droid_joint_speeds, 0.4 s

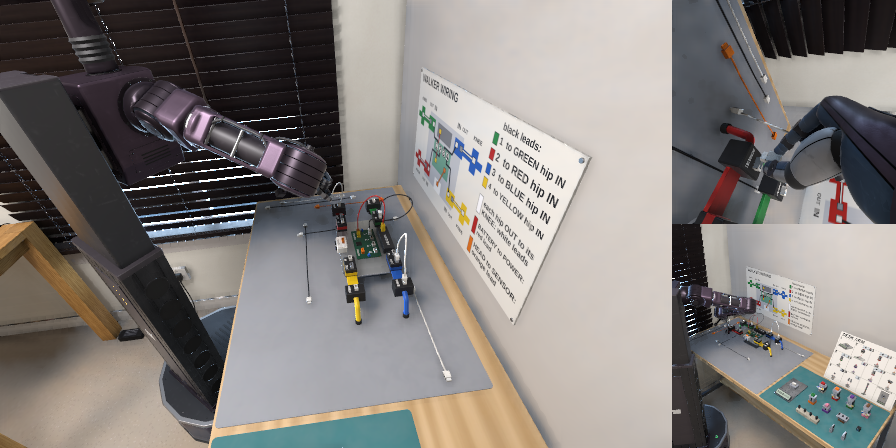R joints 27 72 -68 128 -3 -63 39, 407 -300 128, 28 -56 -78, 88 47 -2, 2, tips 15 28 105, 13 49 105, 6 38 53, -9 36 47, -18 35 43. Torso joints 714. Base. Camera -259 -829 646, 64 49 -60, 56 -82 -8

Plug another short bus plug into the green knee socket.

[0.06, 0.09, 0.07, -0.46, -0.28, 0.62, -0.06, 1.00, 0.001, 0.018, -0.008, 0.004, -0.017, -0.010, 0.000, 0.000, 0.000, 0.000, 0.000, 0.000, 0.000, 0.000, 0.000, 0.000, 0.000, 0.000, 0.000]
